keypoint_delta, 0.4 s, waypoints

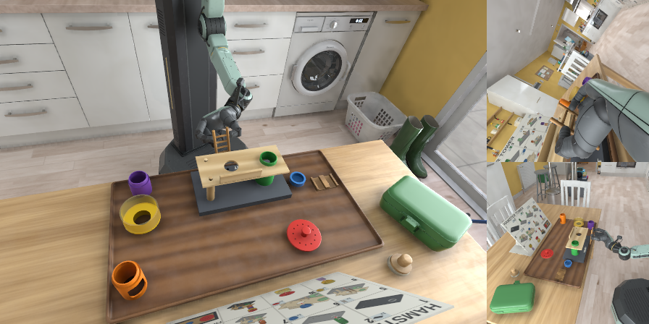R -17 527 576, 28 -9 -96, -95 12 -29, 25, tips 22 26 129, 23 86 131, 8 54 76, -13 52 68. Base. Camera 659, 6 73 68, 100 -9 0

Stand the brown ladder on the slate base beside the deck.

R501502478487525495517515505t501514496i502487495m500500500r500500500 B499500500
